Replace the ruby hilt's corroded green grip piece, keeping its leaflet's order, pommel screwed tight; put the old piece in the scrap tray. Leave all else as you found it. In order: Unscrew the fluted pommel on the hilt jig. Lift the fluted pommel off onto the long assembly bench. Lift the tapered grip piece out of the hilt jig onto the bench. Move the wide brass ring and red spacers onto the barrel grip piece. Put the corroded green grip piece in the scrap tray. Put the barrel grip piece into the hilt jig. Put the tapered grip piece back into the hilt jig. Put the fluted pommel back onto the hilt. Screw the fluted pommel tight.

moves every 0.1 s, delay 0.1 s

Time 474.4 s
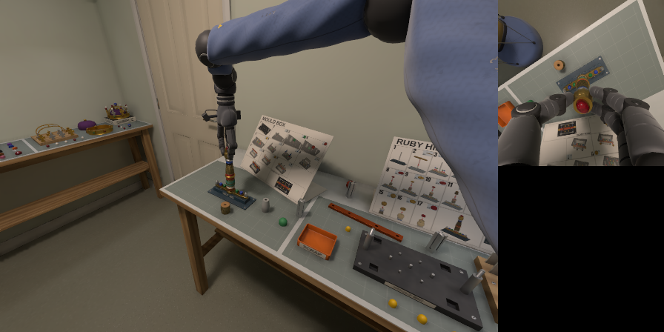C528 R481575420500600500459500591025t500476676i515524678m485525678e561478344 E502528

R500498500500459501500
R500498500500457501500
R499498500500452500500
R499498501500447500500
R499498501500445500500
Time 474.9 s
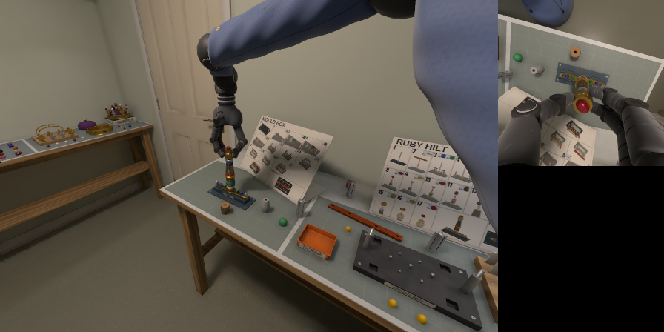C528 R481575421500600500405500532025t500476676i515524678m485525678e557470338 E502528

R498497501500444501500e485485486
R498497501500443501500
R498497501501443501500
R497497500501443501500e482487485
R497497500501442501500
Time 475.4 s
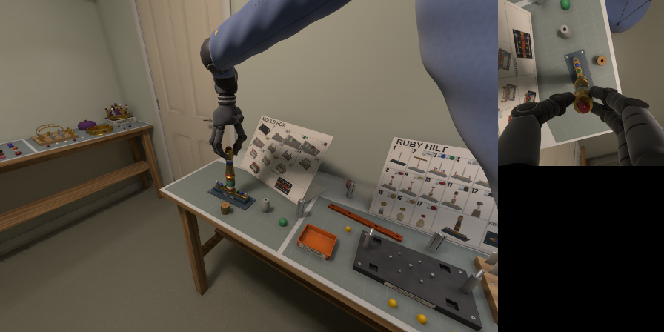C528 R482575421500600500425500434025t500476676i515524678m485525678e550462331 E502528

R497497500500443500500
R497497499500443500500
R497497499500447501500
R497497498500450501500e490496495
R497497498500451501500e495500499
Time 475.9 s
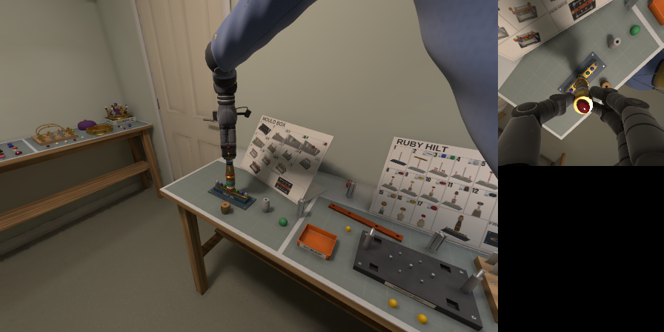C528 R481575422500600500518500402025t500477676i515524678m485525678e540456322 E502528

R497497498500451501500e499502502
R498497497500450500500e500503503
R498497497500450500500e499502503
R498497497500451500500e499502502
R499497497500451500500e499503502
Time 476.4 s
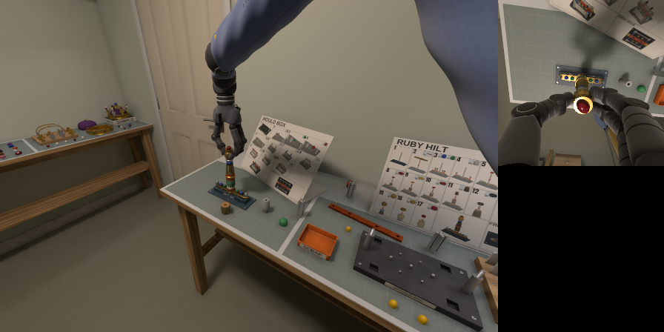C528 R480575421500600500593500463025t500477676i515524678m485525678e539455321 E502528

R499497497500451500500e499503503
R499497497500452500500e499502503
R500497497500452501500e500502503
R500497498499454500500e500503503
R500497498500457500500e499503503
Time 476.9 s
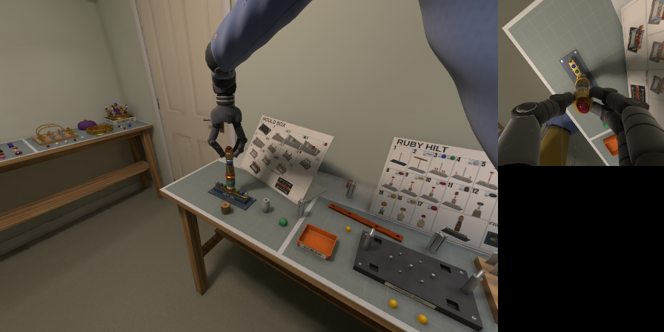C528 R480575421500600500587500549025t500476676i515524678m485525678e539454321 E502528

R500497498500468500500
R500497499500485500500e500503503
R500497499
R500497499500500500500
hold
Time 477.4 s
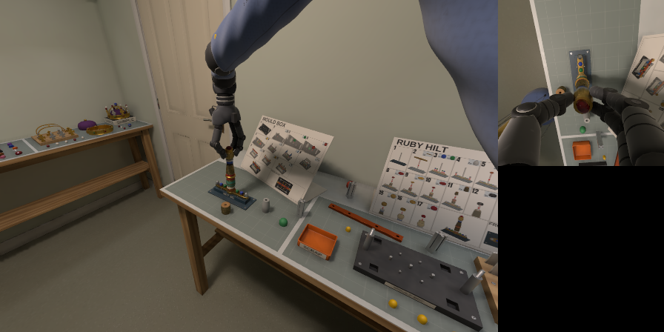C528 R480575420500600500569500572025t500476676i515524678m485525678e539454320 E502528

hold
Rt500514495i500489496m500489497
Rt500499500i500499500m500499500e503505506
Rt500498500i500501500m500501500
R500498499500503500500t500498500i500503500m500503500
R499498499500517500500t500498500i500504500m500504500
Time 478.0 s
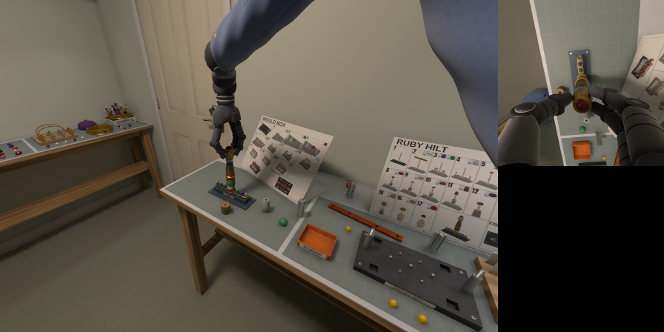C528 R481574420500600500570500571031t500473677i515526678m485526678e541455321 E502528

R498499499500533500500t500493500i500508500m500508500
R499500500500545500500t500492500m500505500
R499500500500553499500m500504500
R499499500500556499500
R498498500500557499500
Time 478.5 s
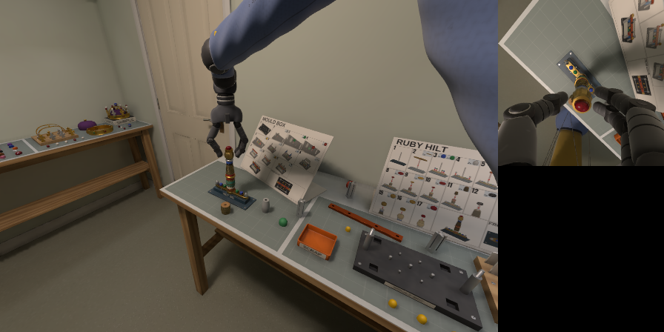C528 R481574421500600500600500496046t500465677i515533678m485533678e548460328 E502528

R498499499500557499500
R499500499500557499500
R499500500500557499500
R500500500500557499500
R500499499500555499500e507519516
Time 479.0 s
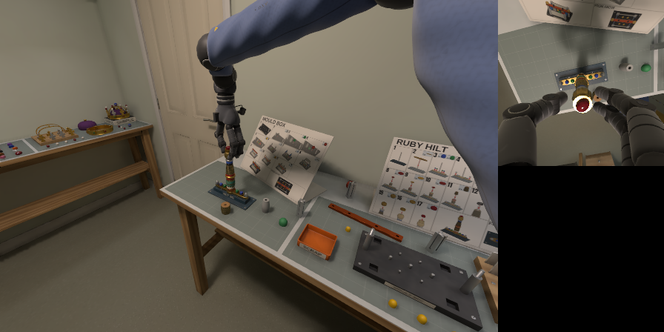C528 R481574422500600500545501411046t500465677i515534678m485534678e556470338 E502528

R500499499500554499500
R500499498500553499500
R500499498500553500500e505518514
R499499499500552500500
R499499498499552499500
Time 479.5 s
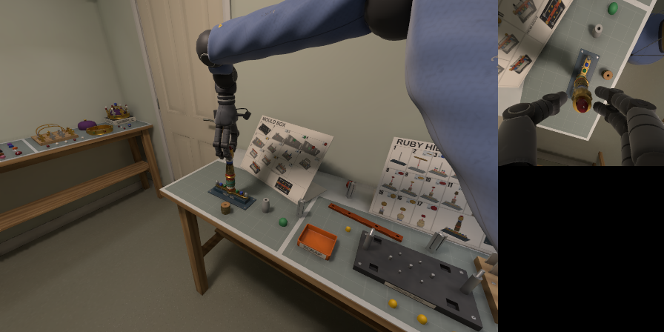C528 R481574421500600501459500409046t500465677i515534678m485534678e560477343 E502528

R500500498499551499500
R499500498500550499500e503515510
R500499498500549499500
R499498497500548499500e501513508
R499499498500547500500e500508505
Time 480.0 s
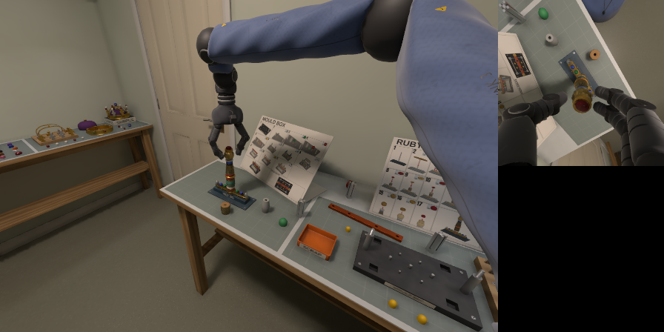C528 R482574421500600500402500480046t500465677i515534678m485534678e564484348 E502528

R499499498500547500500e498503502
R499499497500547499500e497502502
R498499498500548499500e497503502
R498499498500547500500e498503502
R498499498500547500500e497501500
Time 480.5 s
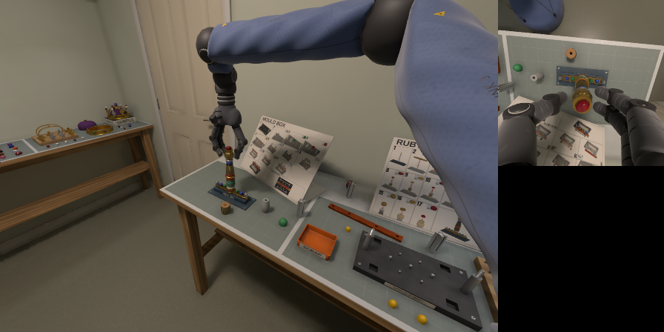C528 R481574421500600500422500562046t500465677i515534678m485534678e564486349 E502528

R499498498500545500500e494490494
R498498499500539499500e490482489
R498498498500523500500e492487492
R498499498500508500500
hold
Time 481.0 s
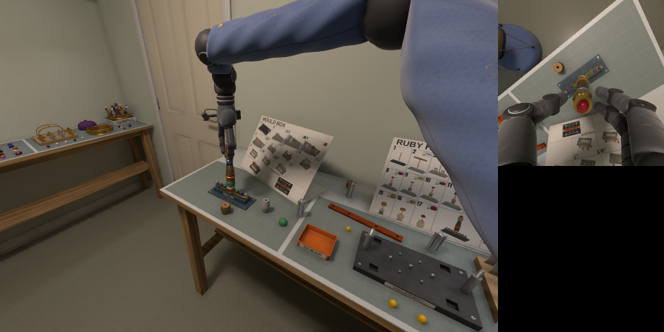C528 R481574420500600500474500597046t500465677i515534678m485534678e562480345 E502528

R500499500
hold
hold
Rt500505500i500494500m500495500
hold
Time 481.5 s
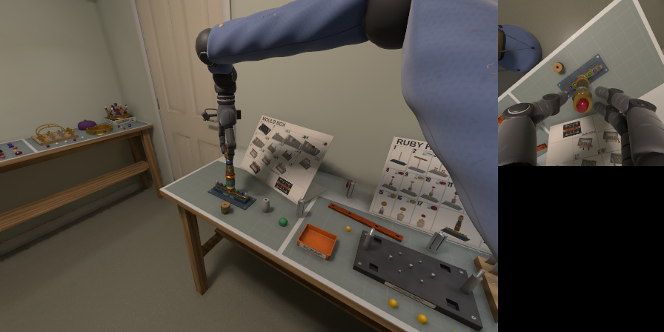C528 R481574420500600500474500597045t500465677i515533678m485533678e562480345 E502528

Rt500505500m500495500
Rt500506500i500494500m500495500
Rt500505500i500494500m500495500
Rt500505500i500494500m500495500
Rt500506500i500499500m500499500
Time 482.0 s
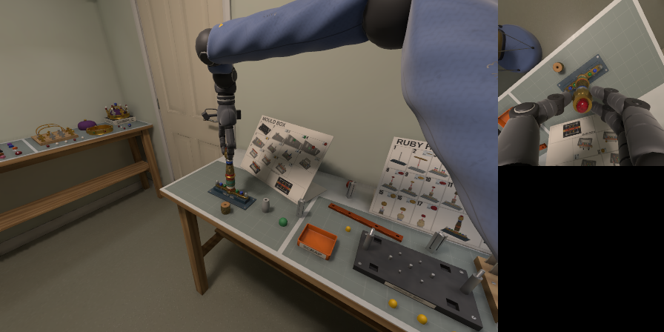C528 R481574420500600500474500597029t500474677i515525679m485526679e562480345 E502528

Rt500510496i500492497m500492497
Rt500520492i500484494m500484495
Rt500527487i500477491m500477491
R499499499501491500500e494492495
R499498499501475500500t500525489m500480493e490483488
R500498499500464500500t500520492i500483494m500484495
R500498500500460500500t500523491i500481494m500482494e490488491
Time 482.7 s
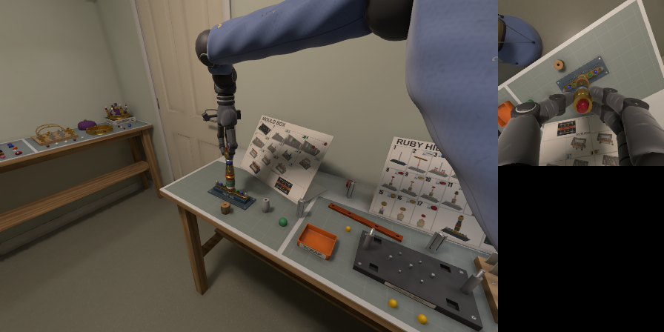C528 R481574420500600500452500588025t500476676i515524678m485524678e559474342 E502528

R500498500500459501500t500526488i500478492m500479492e493492494
R499498500500455501500t500527488
R499498500500450500500
R499498500501446500500
R499497500500444500500e485485487
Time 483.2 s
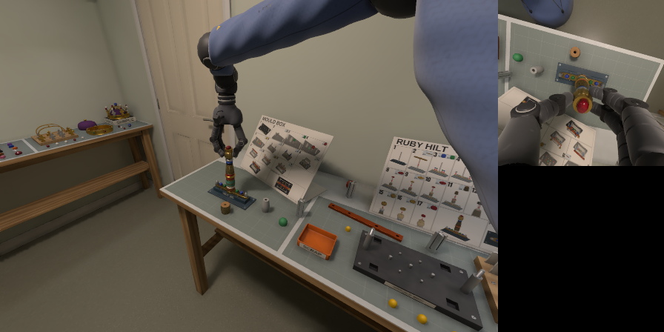C528 R481574421500600500403500522025t500476676i515523678m485524677e555468336 E502528

R499497501500443500500
R498497501500443500500e482485485
R498497500500443501500
R498497500501443501500
R497497500501443501500e482489485
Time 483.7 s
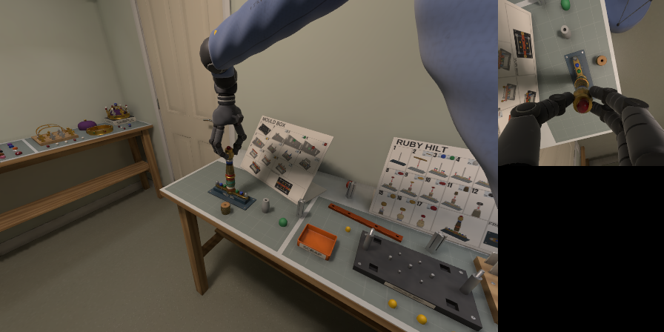C528 R481575421500600499432500427025t500476676i515524678m485524677e547460328 E502528

R497497500500443501500
R497497499500444500500
R497497499500448500500
R498497499500450501500e494498498
R498497498500451501500e502502503
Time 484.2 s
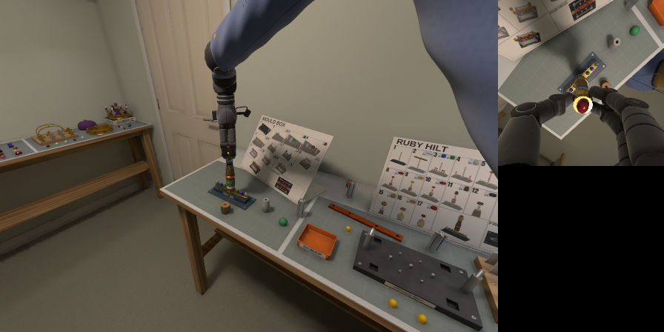C528 R481574421501600500527499404025t500476676i515524678m485524678e538455321 E502528

R498497498500451501500e502503504
R498497498500450501500e499503503
R498497498500451500500e499502503
R498497498500451500500e499503503
R499497498500450500500e499503503
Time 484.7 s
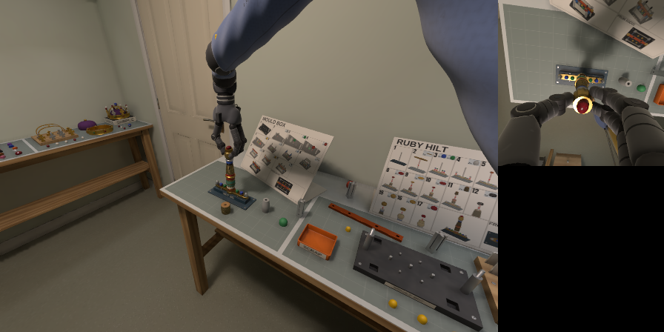C528 R480575421500600500593500462025t500476676i515524678m485524678e539455321 E502528

R499497498500450501500e500503502
R499497498500452501500e500502502
R500497498500453500500e499502503
R500497498500456500500e499503503
R500497498500462500500e499503503
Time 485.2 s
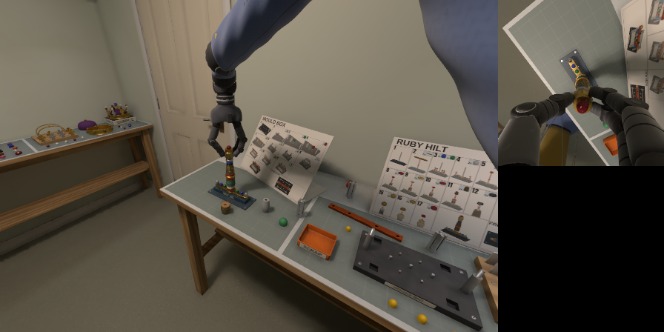C528 R480575421500600500587500549025t500476676i515524678m485524678e539454320 E502528

R500497499500476500500
hold
hold
hold
R499497499500500500500t500514495i500488496m500489497e502505506
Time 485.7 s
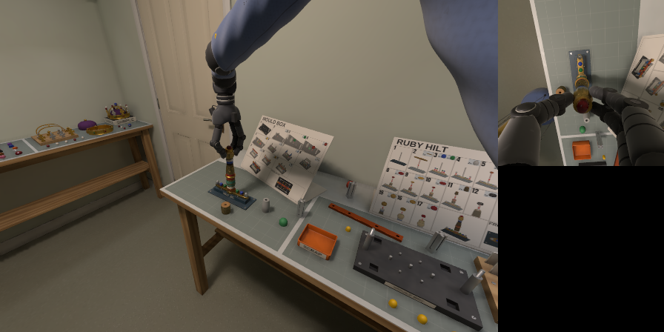C528 R481574420500600500570500572025t500476676i515523678m485524678e539454320 E502528

Rt500501500i500499500m500499500e504505507
Rt500498500i500501500m500501500
R499498499500503500500t500498500i500503500m500503500
R499498499500517500500t500498499i500504499m500504499
R499499499500533500500t500493500i500509500m500508500
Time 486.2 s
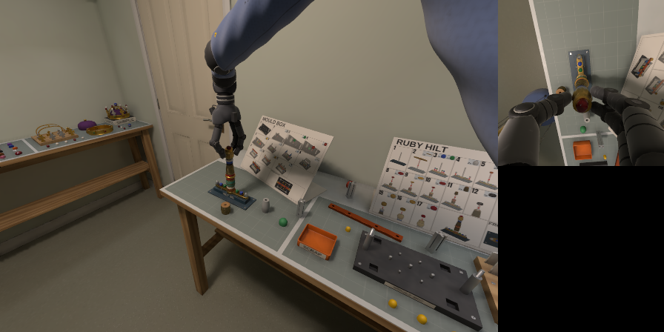C528 R481574421500600500576500565032t500472676i515526678m485527678e542455322 E502528

R499500500500546500500t500493500
R498500500500553499500i500505500m500504500
R498499500499556499500
R498498499500557499500
R499499499500557499500
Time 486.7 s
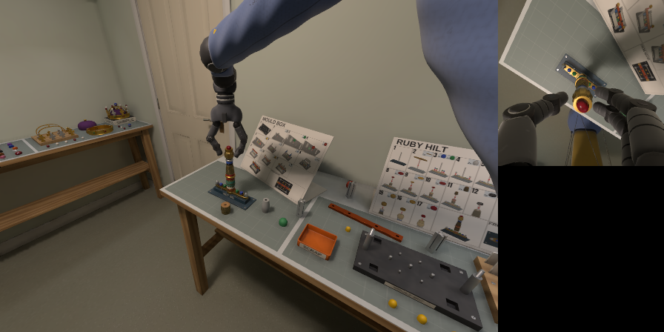C528 R480574421500600500597500475045t500465676i515533678m485533678e550462330 E502528

R500499499500557499500
R499500500500557499500
R499500500500556499500
R499499499500555499500
R500499499500554499500e506518514
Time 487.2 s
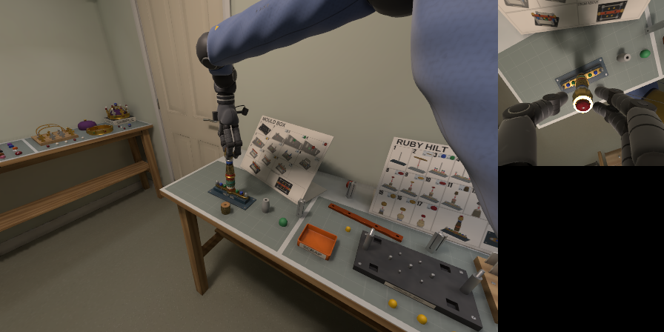C528 R481574422500600501526501403045t500465676i515533678m485533678e557472339 E502528

R500500498499553499500
R500499498499552500500
R500500498500551499500
R500499499500551499500e503516511
R499499498500551499500
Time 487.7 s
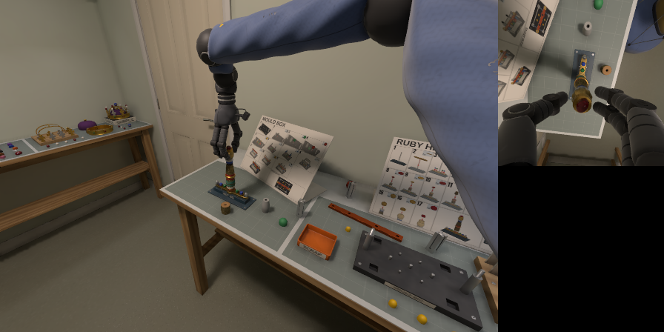C528 R481574421500600500442500419045t500465676i515533678m485533678e561479345 E502528

R499499498500550499500
R499499498500549499500e501515510
R499499498500549500500e500511508
R499499497500548500500e499507505
R499499497500547499500e498504502
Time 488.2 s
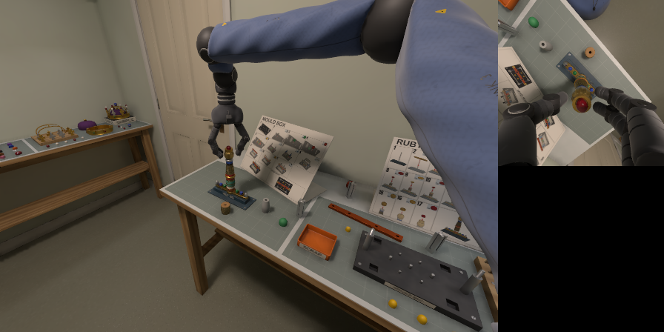C528 R481574421500600500400500497045t500465676i515533678m485533678e564485349 E502528

R499499498500547499500e497503502
R498499498500547500500e498503502
R498499498500548500500e498502502
R499498498500547500500e497500500
R499498499500544500500e494490494
